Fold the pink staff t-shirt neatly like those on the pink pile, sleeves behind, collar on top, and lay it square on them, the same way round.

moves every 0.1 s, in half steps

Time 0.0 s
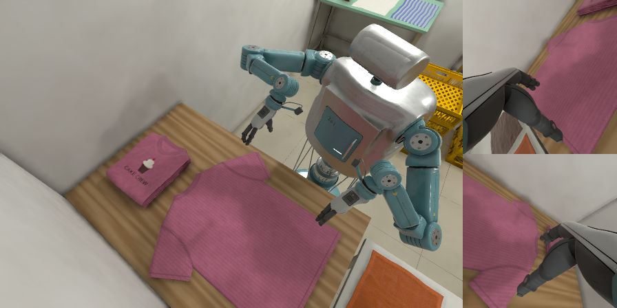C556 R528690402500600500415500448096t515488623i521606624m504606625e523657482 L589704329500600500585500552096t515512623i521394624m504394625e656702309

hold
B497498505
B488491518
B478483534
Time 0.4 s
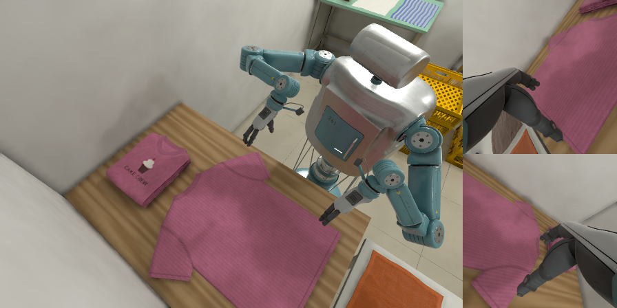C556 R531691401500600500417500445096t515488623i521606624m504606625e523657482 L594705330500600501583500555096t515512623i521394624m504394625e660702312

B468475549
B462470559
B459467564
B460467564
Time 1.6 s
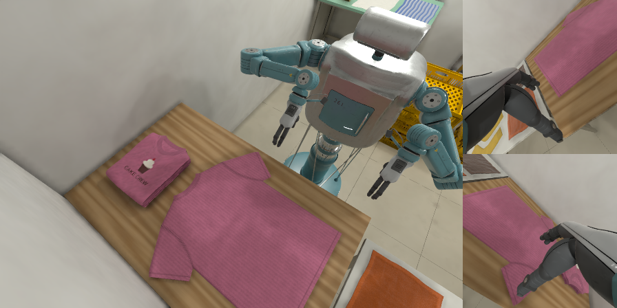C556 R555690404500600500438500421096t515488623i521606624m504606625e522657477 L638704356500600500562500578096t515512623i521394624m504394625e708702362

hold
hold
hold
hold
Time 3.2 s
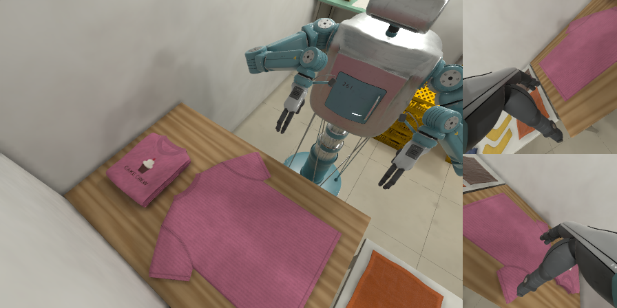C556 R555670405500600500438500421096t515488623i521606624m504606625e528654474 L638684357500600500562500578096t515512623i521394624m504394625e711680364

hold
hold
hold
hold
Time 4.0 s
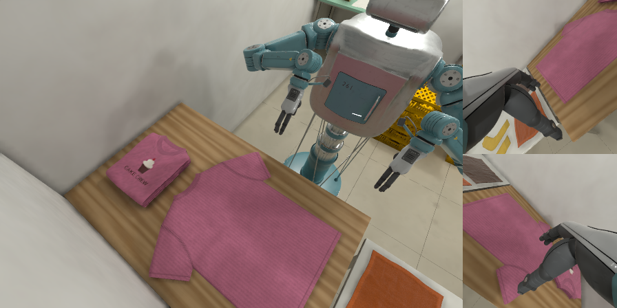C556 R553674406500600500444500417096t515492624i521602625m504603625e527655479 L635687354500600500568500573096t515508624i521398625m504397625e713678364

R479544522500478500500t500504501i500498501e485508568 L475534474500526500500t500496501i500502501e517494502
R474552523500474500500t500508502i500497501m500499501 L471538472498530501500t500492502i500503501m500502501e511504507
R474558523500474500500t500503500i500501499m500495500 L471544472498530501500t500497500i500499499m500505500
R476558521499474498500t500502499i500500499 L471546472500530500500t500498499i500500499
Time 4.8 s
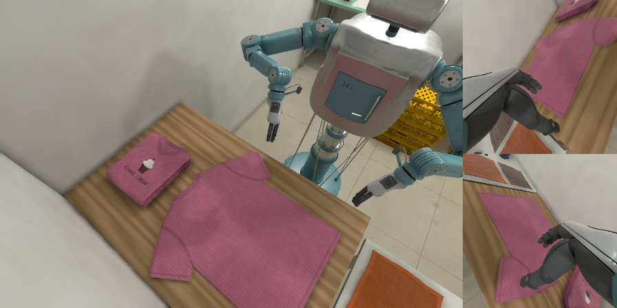C556 R544699415500600500479500402078t515500624i521593626m504594625e525662506 L624707343500600500593500537078t516499624i521407626m504406625e713681366

R481568518500474500500t500505500i500499499m500495500 L476556476500530500500i500501499m500505500
R481568515500474500500t500505500i500495500m500495500 L477558477500530500500t499495500i500505500m500505500
R484572515500474500500t500505500i500494500m500495500 L478560479498530501500t499496500i500506500m500505500
R485572514500474500500t500505500m500495500 L478560479498530501500t500495500i500504500m500501500
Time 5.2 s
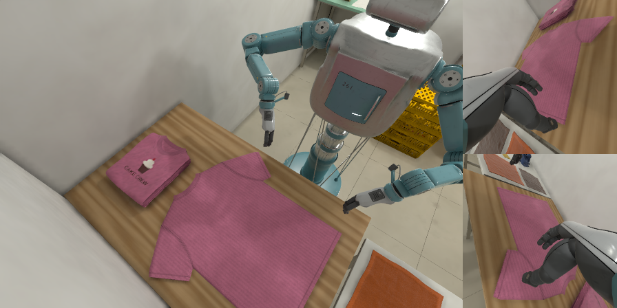C556 R540714419500600500498500400066t515507624i521587625m504588625e526664514 L619719338500600500599500516066t515494624i521413625m504412625e708684366

R487572513500474500500t500505500i500495500m500495500 L480560480500530500500t501485499i500509500m500505499
R487574513500474500500t500504500m500499500 L480562480500530500500t500497500i500505500m500505500
R489576511500474500500t500513500i500491500m500496500 L480564480498530501500t500499500i500504500m500505500
R490576510500476500500t500501500i500499500m500499500 L481566482497530500500t500497500i500503500m500501500
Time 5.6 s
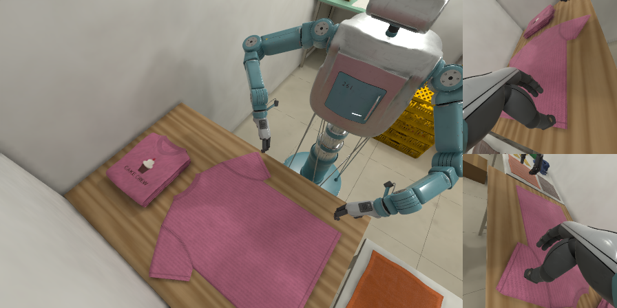C556 R538730421500600500517500402051t515516624i521580625m504584625e528668515 L614733334500600500600500494055t515487624i521419625m504417625e700686366

R492580509500480500500t500510499i500493499m500495499 L482570484499526498500t500501500i501500500m500502500
R493582508500482500500t500496500i500502500m500498500e507524487 L485572484500524500500t500501500i500499500
R493578508498484501500e506522485 L487568487500520500500i500499500
R497568505498486501500 L489562489498516501500
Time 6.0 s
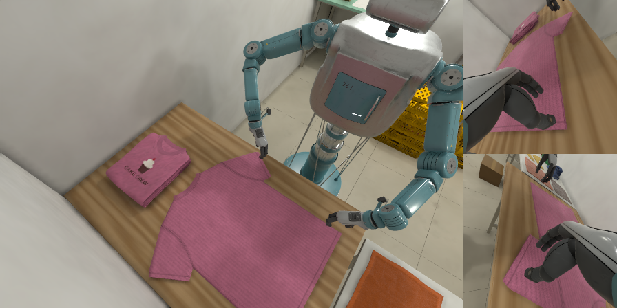C556 R536747423500600500530500405053t515514624i521581625m504581625e529673513 L611747331500600501597500478054t515487624i521419625m504419625e688688367

R498554504500490500500 L493548491497514500500
R498536501500494500500 L496532495499510498500
R498520501 L499518498
hold
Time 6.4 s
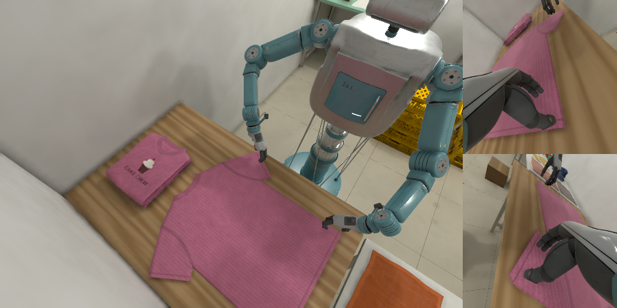C556 R536754423500600500533500406054t515512624i521581625m504582625e531677510 L610753330500600500596500472054t515487624i521419625m504419625e680688368

hold
hold
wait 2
R500504500 L500504500
R500508500 L499510498
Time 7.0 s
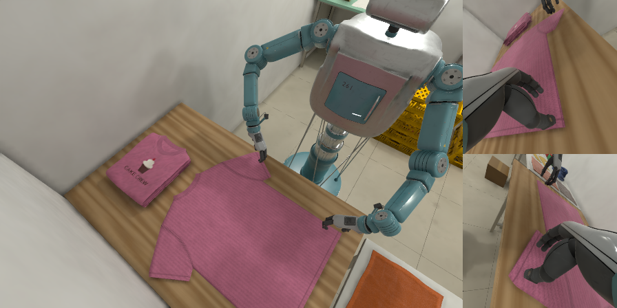C556 R536754423500600500533500406054t515512624i521581625m504582625e531677510 L610754330500600500596500472054t515487624i521419625m504419625e680688368

R500512500 L499512498
R500512500 L497510500
R500512500 L498510501
R500512500 L498512501
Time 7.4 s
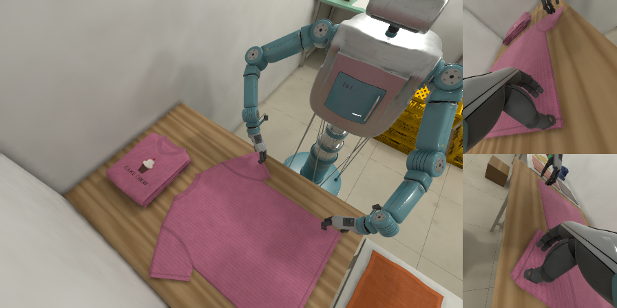C556 R536757423500600500533500406054t515512624i521581625m504582625e532678510 L610756330500600500596500472054t515487624i521419625m504419625e678688369

R500512500 L500512500
R500512500 L500512500
R501512502 L500512500
R500512500 L498512501
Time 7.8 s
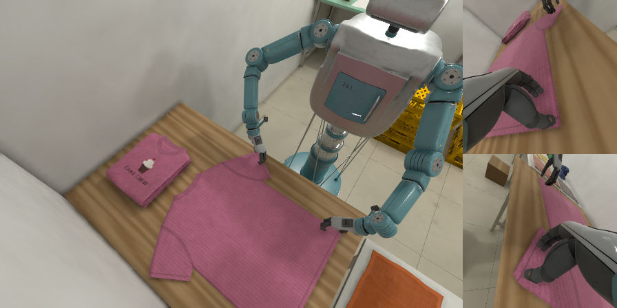C556 R536759423500600500533500406054t515512624i521581625m504582625e532679509 L610759330500600500596500472054t515487624i521419625m504419625e677688369

R500512500 L498510501
R500510500 L498510501
R500510500 L500512500
R500512500 L499512498
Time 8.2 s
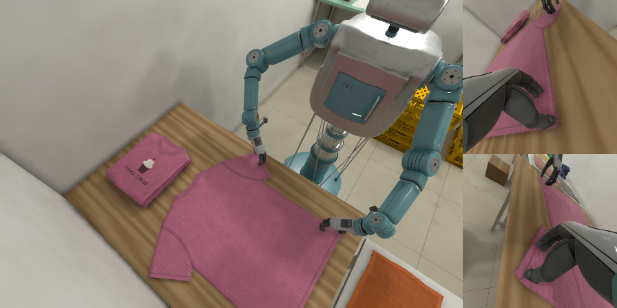C556 R536761423500600500533500406054t515512624i521581625m504582625e533680508 L610762330500600500596500472054t515487624i521419625m504419625e675688370

R500512500 L499512498
R500512500 L498510501
R500508500 L500508500
R500500500 L500500500
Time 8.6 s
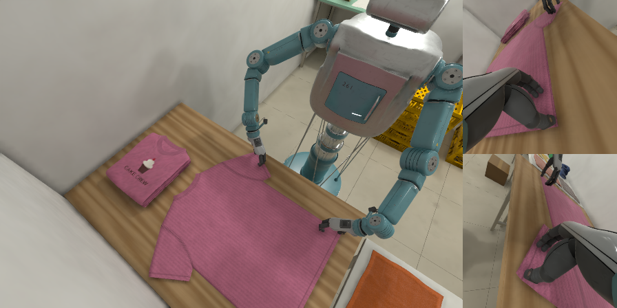C556 R536763423500600499533499406054t515512624i521581625m504581625e533681508 L609763330500600500596500472053t515488624i521419625m504419625e672688370

hold
L500502500500500500500i500499500m499499500
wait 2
Lm500499501
L502500499
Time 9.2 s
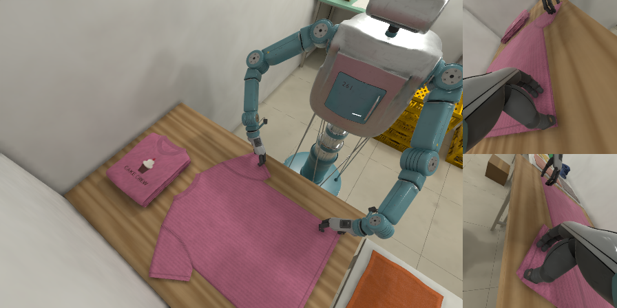C556 R536763423500600500533500406054t515512624i521581625m504581625e533681508 L609763330500600500596500472054t515488624i521419625m504419625e673688370

R500502500 L502502499
R500504500m499501500 L502504499
R500506500 L500506500
hold
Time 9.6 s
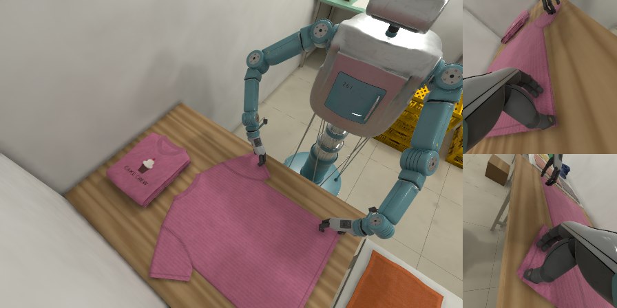C556 R536763423500600499533499406054t515512624i521581625m504581625e533681508 L609763330499600500596501472054t515488624i521418625m504419625e673688370

L500506500
Rt500501500i501499500 Lt500499500i500501500m501500500
R500506500t500504500i500497500m500499500 Lt500496500i500502500m500501500
Rt501512499i500493500m501496500 L498508501t500489499i500506499m500504499
Rt501522496i500487498m501493499 Lt501480497i500512499m500507499
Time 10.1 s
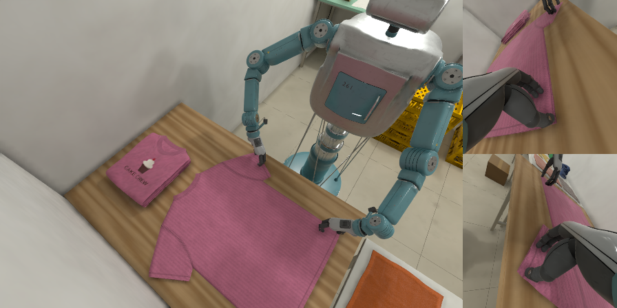C556 R536763423500600499533499406045t516519624i521577625m504579625e533681508 L609763330499600500596501472045t515481624i521422625m504421625e672688370

Rt502529493i500481496m500489498 L498506501t502472494i500519497m500511498
Rt502523494i500483496m500489498 L498506501t502476494i499518497m500510499
Rt501509498i500491498 L500506503t501488497m500508499
R498504501t499499502i500498501m500495501 L498504501t500499501i500505500m500505501
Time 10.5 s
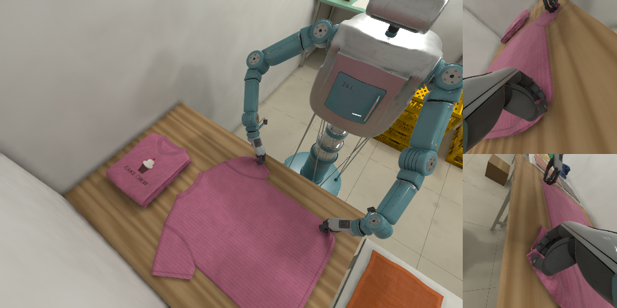C556 R536763423500600499533499406008t517542619i521561622m504568623e534682507 L608763330499600500596500472006t517457619i520440622m504433623e671687370

R498506501t499494503i500501502 L498506501t499506503i500499501
Rt499494503i500502502m500499501 L498506501t499507503
Rt499492503i500504502m500500501 L498506501t499509503i500496502m500500501
Rt499490503i500506502 L498508501t499511503i501493503m500498502
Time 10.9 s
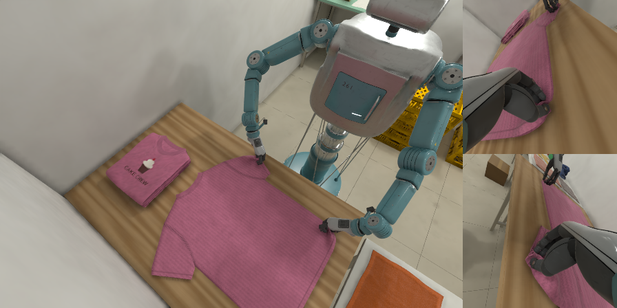C556 R536763423500600499533499406015t516535622i521562624m504567624e534682507 L608763330499600500596501472013t516465623i520439623m504435624e670687371

Rt499492502i500505501m500502501 L498508501t499508502i501494502m500497502
Rt499497501i500503501 L497508502i501495502m500499502
R501508502t500496501i500503501m500501501 Lt500503501m500499501
R501506502t500498501i500500501m500496501 L498508504t500501501i500497501
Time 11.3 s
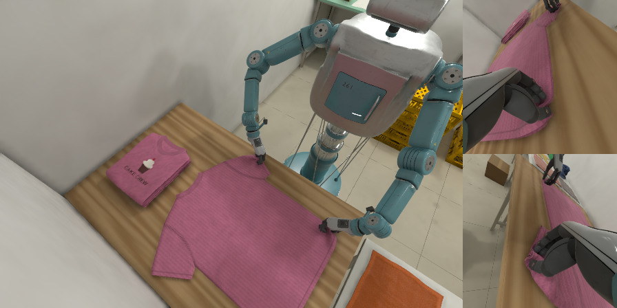C556 R536763423500600499533499406019t515532623i521564625m504568625e534682508 L607763330499600500596501472019t515470624i521438625m504435625e670687371

Ri500499501 L498508504t501492499i500502500m500501500
Rt500501501i500497501m500495500 L497508502t502482495i500508498m500504499
Rt500499500i500501500m500499500 L497506502t503473490i499515495m500508497
Rt501510498i500493498m500496499 Lt502478491i499514495m500508498
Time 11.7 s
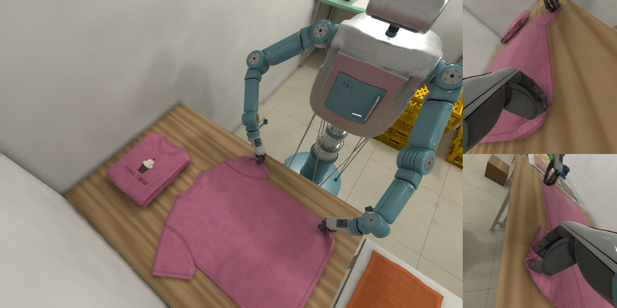C556 R536763423500600499533499406017t515532624i521562625m504565625e533682508 L606763330500600500596500472000t516457621i521443623m504440623e669687371

Rt502521493i500486495m500492497 L498504501m500506498
R500506503t503526489i499483493m500489496 L497506502t503484493i499513495m500505499
Rt502520491 L497506502t503483492i499514495m500505498
R498504501i499487495 L497506502m500506498
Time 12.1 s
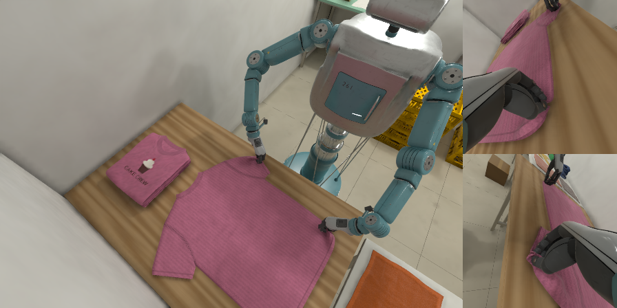C556 R536763423500600499533499406002t515541622i520557623m504559623e534682508 L606763331500600500596500472000t515457621i520443624m504442623e669687371

R498506501i500486495 L497506502t503482492i500515494
Rt503519491m500494498
Rt503520491i500485494 L497506502t503481491m500506498
R498508501m501493498
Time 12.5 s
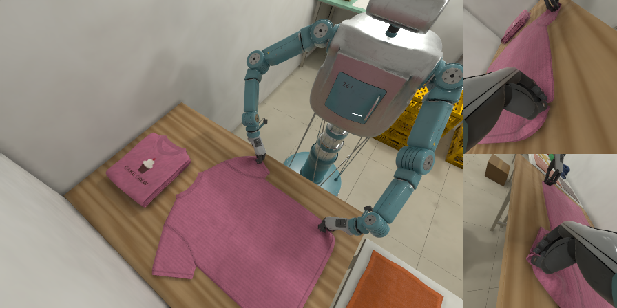C556 R536763423500600499533499406002t516541622i521556624m504558624e534682508 L605763331500600500596500472000t515457621i521443624m504443624e668687371

Rt502521491i499485494 Li499515494
hold
R498506501i499484494 L500508500t503480491
R498506501t503522490m500493497
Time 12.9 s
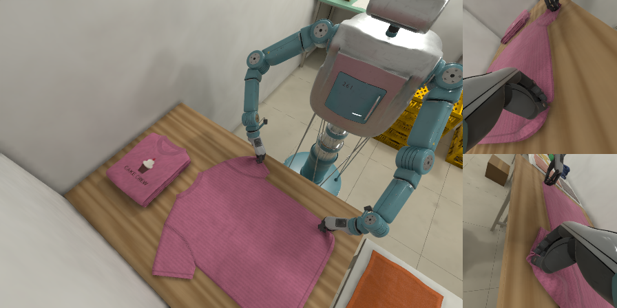C556 R536763423500600499533499406002t515541622i519556624m505558624e534682508 L605763331499600500596500472000t515457621i520443624m504443624e668686371

hold
Ri501483493 Li500516494
Lm501506498
hold
Rt502523489m500493497 L502508503t503479490i497515493m500506497
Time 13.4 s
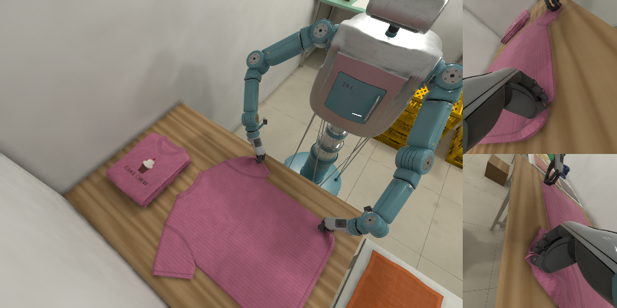C556 R536763423500600499533499406001t517540623i524555624m504557624e534682507 L605763331499600500596501472000t516457622i523445624m505444624e668686371

hold
Lm500506497
Li499516493
Rt501524489 Lt504479491
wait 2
R504502505 L502504503t504479490m501507497
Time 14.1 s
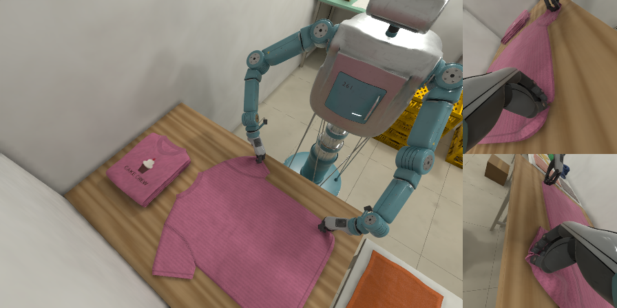C556 R536763423500600499533499406000t517540623i524555625m504556624e534682507 L605763331499600500596501472000t514456622i521444625m504444624e668686371

R506494508503498500500 L505496506
R507484512 L509486511
R510476515 L512478516
R516480520m500493498 L517480522500502500500
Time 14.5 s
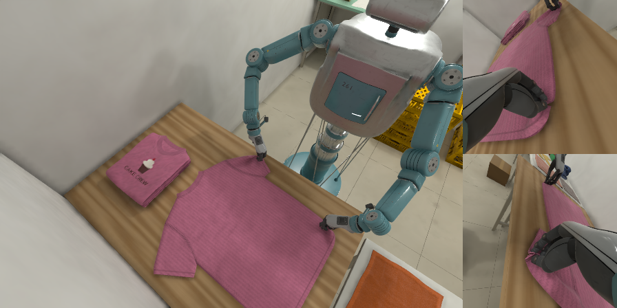C556 R537760425500600500534500406000t515543622i524555625m504556623e533680510 L607760333500600500596500472000t515456622i521443625m504444624e676690371

R520490525 L520488525
R521494527 L521496527
R521496527i495483493m501494497 L522498528
R522498531t504522490 L523498530
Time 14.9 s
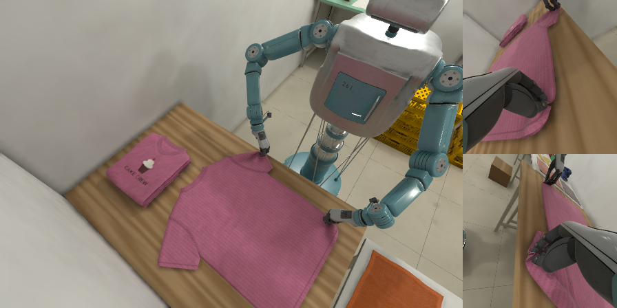C556 R542758431500600500534500406000t514543622i523556625m504555624e532677516 L611759339500600500596500471000t515456622i521443625m504444624e687693372

R523498530t504522490 L525498532
R523498533i500481492 L525498532502500499500
R526498533t506523490m501493497 L525498532
R526498533 L526498533
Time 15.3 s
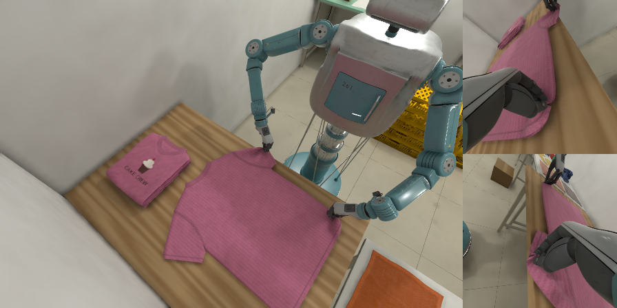C556 R547758438500600500534500406000t511543622i517556625m504555624e533675522 L616758345501600500596500471000t515456622i521443625m504444624e696696374

R526498536 L527500535
R527500537502498499500i502480491m501492496 L528500536
R527500537 L530500538
R530500538t506524489 L530500538
